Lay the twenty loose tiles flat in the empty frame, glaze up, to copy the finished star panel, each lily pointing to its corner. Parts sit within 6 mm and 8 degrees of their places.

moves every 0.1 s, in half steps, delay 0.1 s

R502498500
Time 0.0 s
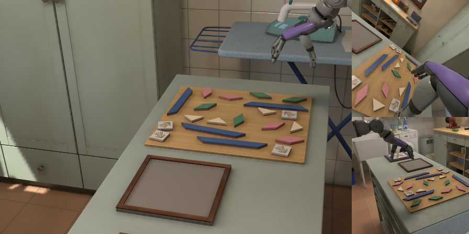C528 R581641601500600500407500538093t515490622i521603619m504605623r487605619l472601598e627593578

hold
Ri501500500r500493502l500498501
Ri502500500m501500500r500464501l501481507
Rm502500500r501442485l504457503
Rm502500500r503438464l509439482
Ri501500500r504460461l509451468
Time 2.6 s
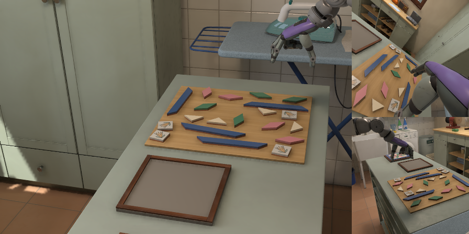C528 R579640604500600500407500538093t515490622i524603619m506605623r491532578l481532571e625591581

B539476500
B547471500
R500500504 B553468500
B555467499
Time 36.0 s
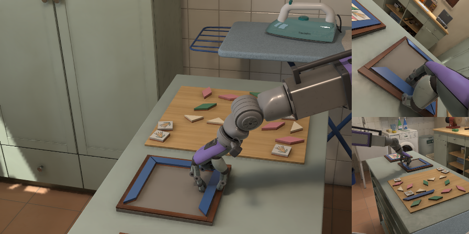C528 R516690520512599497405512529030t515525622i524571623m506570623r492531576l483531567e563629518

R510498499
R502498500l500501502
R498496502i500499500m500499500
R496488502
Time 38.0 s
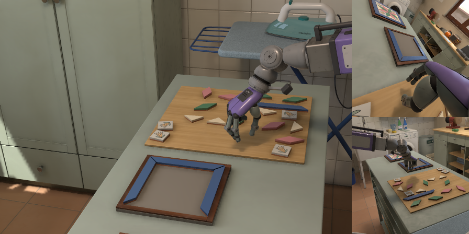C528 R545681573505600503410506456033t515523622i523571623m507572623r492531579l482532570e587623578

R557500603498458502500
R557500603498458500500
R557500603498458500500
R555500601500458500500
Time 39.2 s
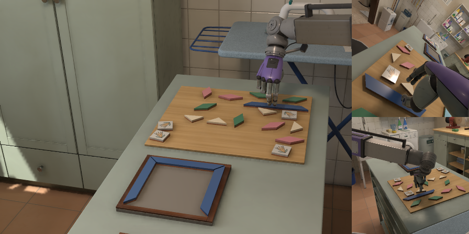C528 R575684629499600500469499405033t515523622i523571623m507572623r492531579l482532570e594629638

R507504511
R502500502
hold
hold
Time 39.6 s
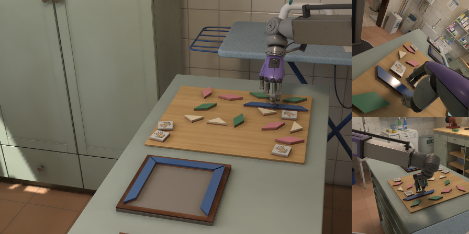C528 R576685632500600499473499404033t515523622i523571623m507572623r492531579l482532570e594630640

hold
hold
R500500498
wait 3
R502506498
R502514498502500500500
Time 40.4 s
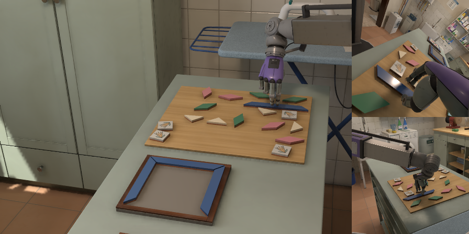C528 R576686632500600500473500404033t515523622i523571623m507572623r492531579l482532570e594630640

R502522498
R502526498
R502520498
hold
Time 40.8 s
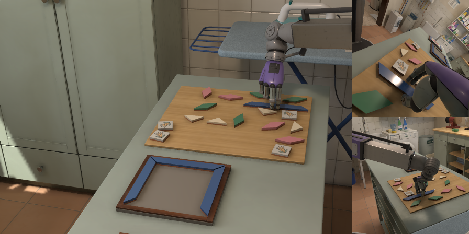C528 R576691632500600500472500404033t515523622i523571623m507572623r492531579l482532570e594634639

hold
Rt500502500i500501500m500499500
Rt500505500i500497500m500495500
Rt500509500i500494500m500492500
Rt500505500i500491500m500490500
Rt500504500i500492500m500495500
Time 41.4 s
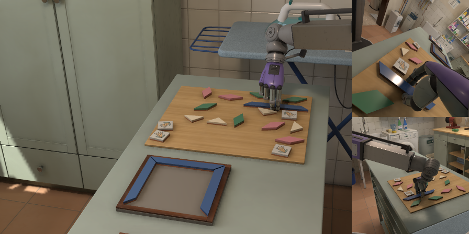C528 R576691632500600500473500404023t515529622i524568623m507567623r492531579l482532570e594634639

Rt500501500i500500501m500499500
Rt501508498i500501500m500498499r500500498l500500499
Rt502514496i499498499m499495498r500499496l501499497
Rt502517494i499494498m499492497l502499496
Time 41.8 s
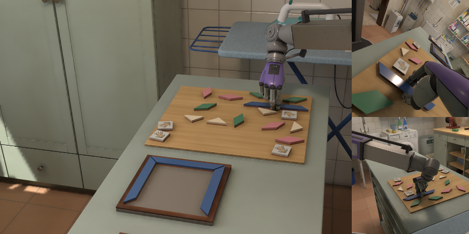C528 R576691632500600500473500404022t515529622i524566623m507566623r492532578l482532570e594634639

Rt501515495i499493498r500499496l502499496
Rt501515495i499492498m500490496r500499496l502499496
Rr500499496l501499496
Rr500499496l501499496
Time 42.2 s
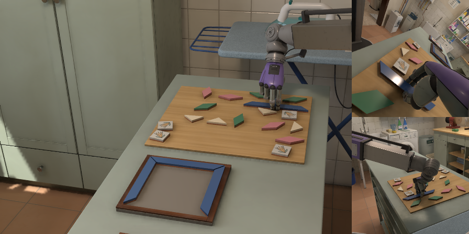C528 R576691632500600500473500404020t515530622i523566623m506565623r492530574l484531564e594634639

Rr500499496l501499496
R500492500r500499496
R500478500r500499496l500500498
R497468494r500499496
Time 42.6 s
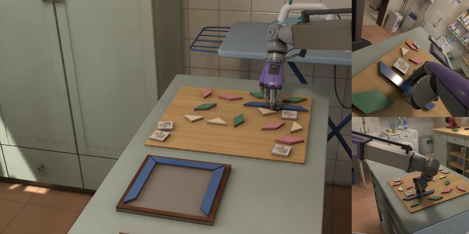C528 R576690632500600500473500404020t515530622i523566623m507565623r492529569l484529560e594633639

R490466483
R476468463498500500500r500500496l500501499
R460468441
R446472421
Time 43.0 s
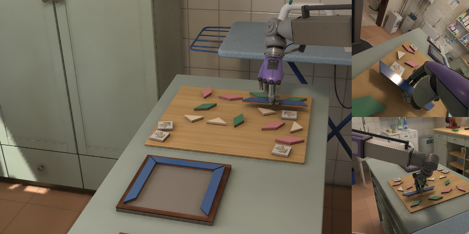C528 R573684627500600500473500404020t515530622i523566623m507565623r492528566l483530558e590627634

R438484408498500502500
R434494406496500502500r500500497l500501500
R432498404
R431498402496498502500
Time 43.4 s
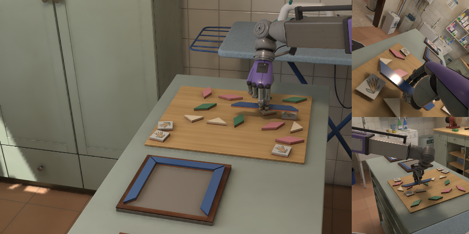C528 R561681609500600499473499404020t515530622i523566623m507565623r492528565l483531557e580626618

R431498400
R433498402496500504500
R431498402
R432498404496500504500
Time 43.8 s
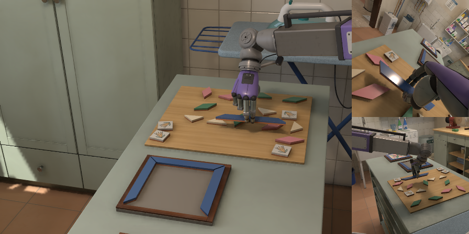C528 R547681590499600497473497404020t515530622i523566623m507565623r492528564l483531557e569626602

R433498402
R431498402496500502500
R431498402496500502500
R430498404
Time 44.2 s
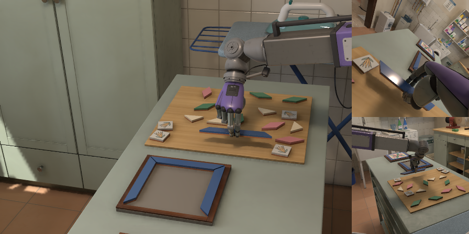C528 R533681570499600495474495404020t515530622i523566623m507565623r492528564l483531557e557627586

R432498404496500504500
R431498402
R431498402496500504500
R430498404
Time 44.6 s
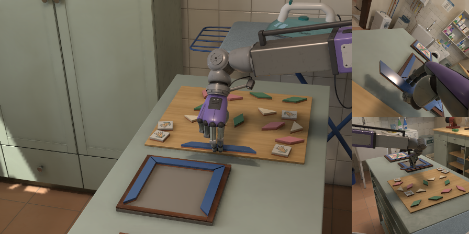C528 R520681551499600493474493404020t515530622i523566623m507565623r492528564l483531557e546627571

R430498404496500502500
R431498402496500502500
R431498402496500504500t500515495i500493499m499490496
R432498404496500504500
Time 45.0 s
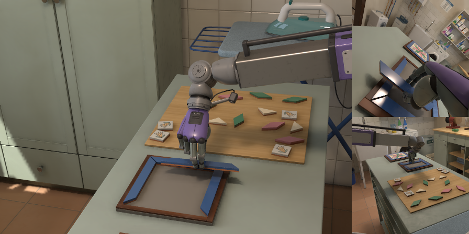C528 R506681531498600491475491404020t515530622i523566623m507565623r492528564l483531557e533628555

R432496404
R436504408496500502500
R441514419
R453520436
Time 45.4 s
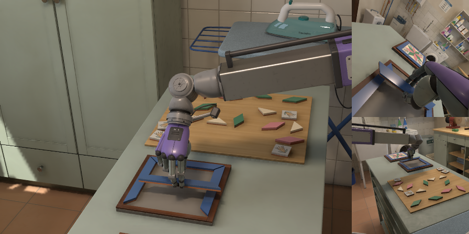C528 R493682512498599489475489404020t515530622i524565623m506565623r492528564l483531557e521630541

R465518454498500504500
R481510472
hold
hold
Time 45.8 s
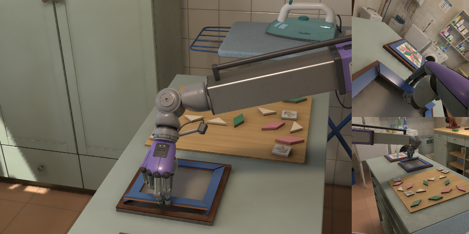C528 R487686503497599488475488404020t515530622i524565623m506565623r492528564l483531557e516633535

hold
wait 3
R504496502
hold
hold
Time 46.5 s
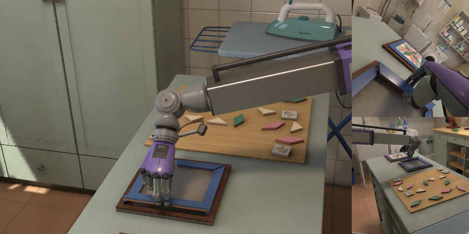C528 R487686504497599488475488404020t515530622i524565623m506565623r492528564l483531557e517633535

hold
R502502502498502498500
R504510502498504498500
R504516502
R504514500500502500500
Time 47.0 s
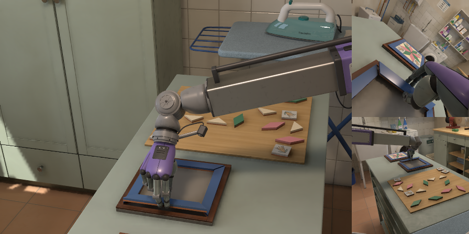C528 R487688504497599487473487405020t515530622i524565623m506565623r492528564l483531557e517635536

R504510502
R504506504
R504502504
hold
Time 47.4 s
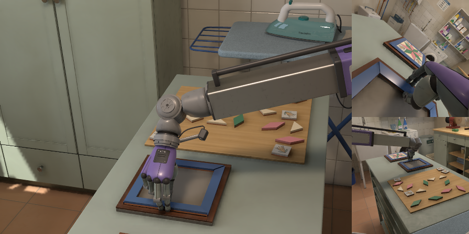C528 R488690504498599488473487405020t515530622i524565623m506565623r492528564l483531557e517637536

hold
Rt501512496i499495499m500492497
Rt500504499i500498500m500497499r500500499
Rt500499500i500501500m500501500r500500501
Rr499500500
R502496500t500499500i500501500m500501500r500500499
Ri500501500m500501500r500500499
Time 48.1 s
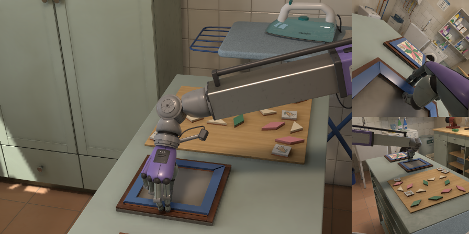C528 R488690504497599488473487405023t515528622i524567623m507567623r492528564l483531557e517637536

Rt500497500i500503500m500503500
Rt500496500i500503500m500504500
Rr500500501
Rt500499500r499501505l499501504
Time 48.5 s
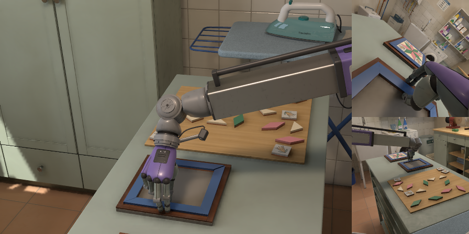C528 R488690504497599488473487405029t515525622i524569623m507570623r492528564l483531557e517637536

Rr499501506l500500506
R500498498r499503507l500500510
R499498490r500502508l500500506
R500498486m500499500r500501507l500501504
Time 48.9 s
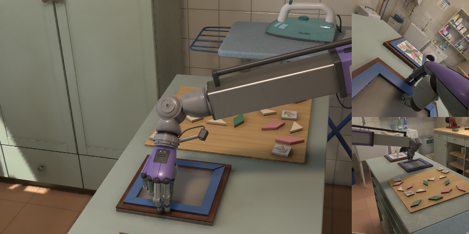C528 R487690504497599488473487405030t515525622i524570623m507571623r492530572l482531564e517637535

Rl500501502
R502496498l500501504
R504496504
R503488506t501502499
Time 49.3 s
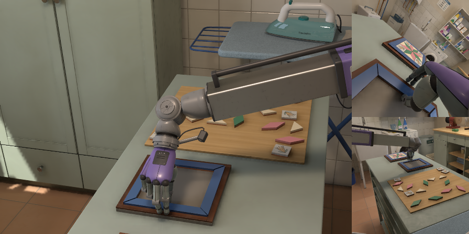C528 R487689502498599488473488405031t514524622i524570623m507570623r492531577l482532568e517637534

R503474506l500500501
R507466509l500500501
R516464516
R532470534t500497501i499503500m500503500
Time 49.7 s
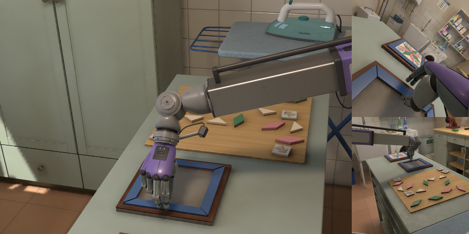C528 R488685503497599488473487405029t515526622i524570623m507570623r492531578l482532570e518632536

R550476556502498500500t500493501i499506500m500507500
R566486576t500490501i500509500m500510500
R577492585502498498500t500489500i500510500m500510500r500501500l500500501
R582496592504500498500
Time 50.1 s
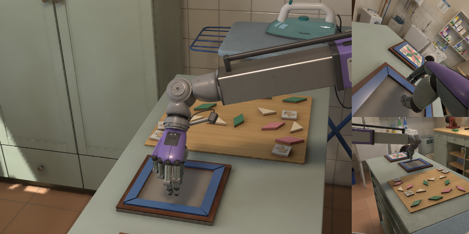C528 R498681515497599488474488404044t515518623i524577623m507578623r492531578l482532570e529629547

R584498594
R584498594504498498500
R584500594
R584498596504498496500
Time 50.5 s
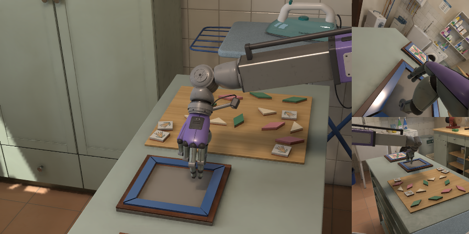C528 R513681533497600491474490404055t515512622i524582623m507582623r492532578l482532570e544628561

R584498596
R584498594504498498500
R584498594504498498500
R584498594
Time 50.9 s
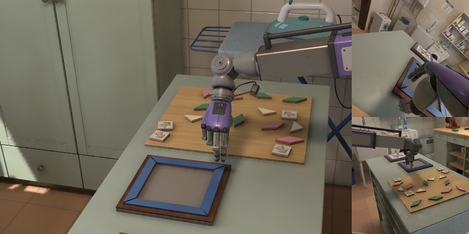C528 R530681552498600492475492404055t515512622i524582623m507583623r492532578l482532570e558627576

R584498596504498496500
R584500596
R584500594504498498500
R584500594504498498500
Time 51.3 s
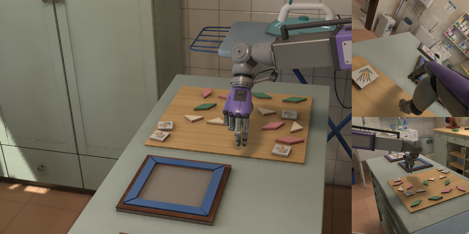C528 R545681571499600494475494403055t515512622i524582623m507583623r492532578l482532570e572626590

R584498596504498498500
R582498596
R584500596504498498500
R584500594504498496500
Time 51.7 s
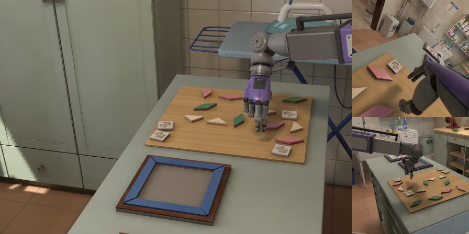C528 R561681589499600496476496403055t515512622i524582623m507583623r492532578l482532570e585626605

R582500594504500496500
R578504589504500496500
R569516580504498498500
R557520565504498498500
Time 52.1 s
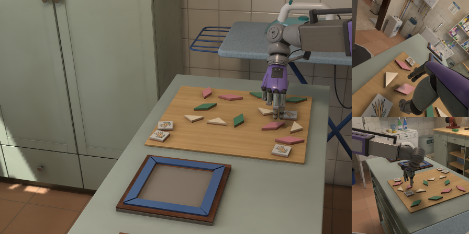C528 R577682607500600498477498403055t515512622i524582623m507583623r492532578l482532570e597626619

R541520549
R525512529
hold
hold
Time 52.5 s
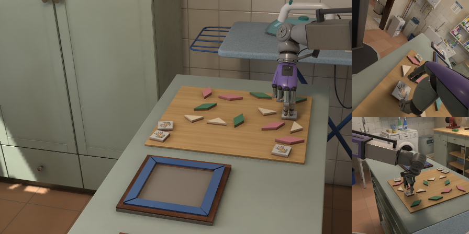C528 R584685616500600499477499403055t515512622i524582623m507583623r492532578l482532570e601629625

hold
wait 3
R500500498
hold
hold
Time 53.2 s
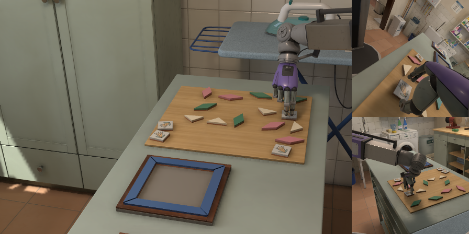C528 R584685616500600500477500403055t515512622i524582623m507583623r492532578l482532570e601629624

hold
R502506500
R502516500
R502526500
R500528498
